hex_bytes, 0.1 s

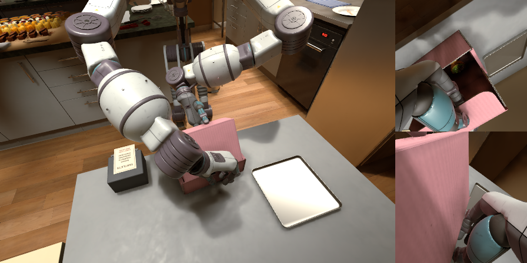R 38 554 311, -1 100 0, 94 1 35, 16, tips 21 40 154, 30 75 154, 6 76 154. L 4 442 455, 33 -30 -89, -11 -95 29, 0, tips 21 -45 153, 29 -64 153, 6 -64 155. Base. Camera 610, -4 72 69, 100 6 0

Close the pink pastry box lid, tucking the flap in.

800800800800800800DD6800800800800800800800800800808843804874803804FFF800800800800800800800800800800800800
